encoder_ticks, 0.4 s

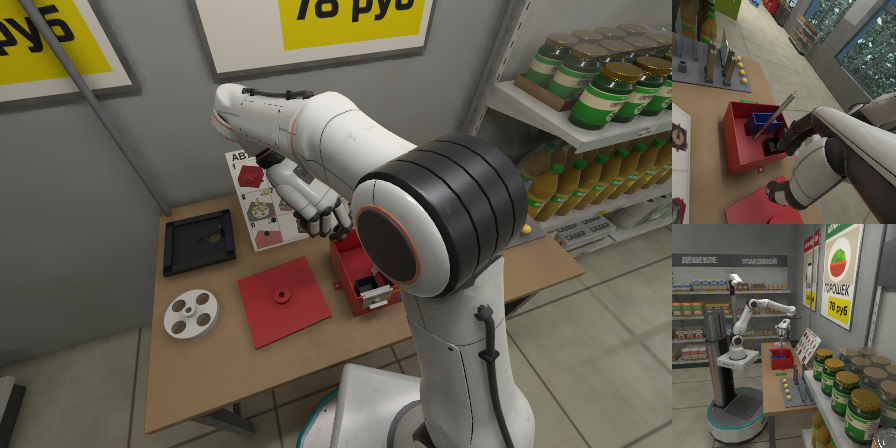R joints -48 22 87 -65 132 104, 429 292 206, -1 0 -100, -24 -97 0, 59, tips 21 26 177, 33 106 178, 9 107 178, -14 57 94, -30 56 84. Torso joints 428. Base. Camera 16 173 722, 63 12 -77, 19 -98 0
1501,2301,3033,1310,3547,3235,59,21,26,177,33,106,178,9,107,178,-14,57,94,-30,56,84,428,0,0,2048

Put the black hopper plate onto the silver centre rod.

1409,2316,3041,1310,3414,3179,46,22,36,175,33,99,177,9,101,177,-14,57,92,-29,56,82,428,0,0,2048
